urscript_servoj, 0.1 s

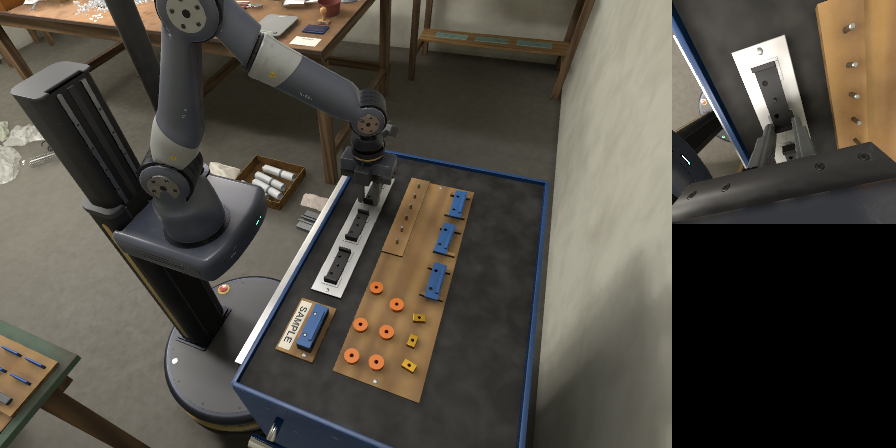R joints -21 31 93 0 56 111, 455 156 25, 0 0 -100, 100 1 0, 25. Torso joints 541. Base. Camera 679 -470 678, -30 60 -74, 92 38 -7
servoj([-0.3727, 0.5365, 1.6230, 0.0031, 0.9790, 1.9304])
rq_move(198)
set_torso([0.541])
set_base([0.000, 0.000, 0.0000])

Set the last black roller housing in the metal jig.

servoj([-0.3724, 0.5381, 1.6221, 0.0024, 0.9791, 1.9305])
rq_move(175)
set_base([0.000, 0.000, -0.0001])
